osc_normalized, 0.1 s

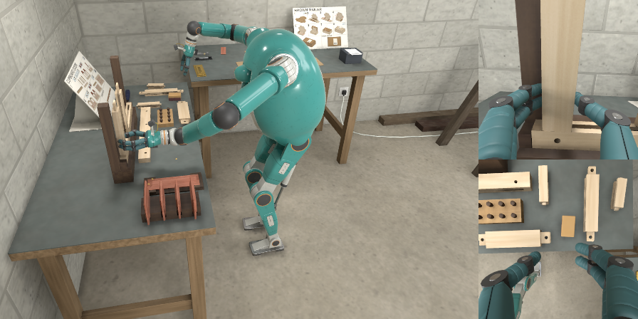R 395 -403 940, 28 0 -96, 2 -100 0, 52, tips 0 -35 145, 12 34 146, -12 34 147. L 686 251 925, 100 1 4, 1 -100 -1, 38, tips 0 28 144, 12 -28 146, -12 -28 146. Base. Camera 484 1562 1703, -16 -80 -57, -98 19 1

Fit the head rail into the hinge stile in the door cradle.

[0.014, -0.017, -0.015, -0.008, 0.011, -0.007, 0.14, 0.000, -0.009, 0.000, 0.000, 0.008, 0.000, 0.000, 0.013, 0.000, 0.000, 0.000, 0.000, 0.000, 0.000, 0.000, 0.62, 0.000, 0.019, 0.009, 0.000, -0.019, 0.009, 0.000, -0.018, 0.006, 0.000, 0.000, 0.000]
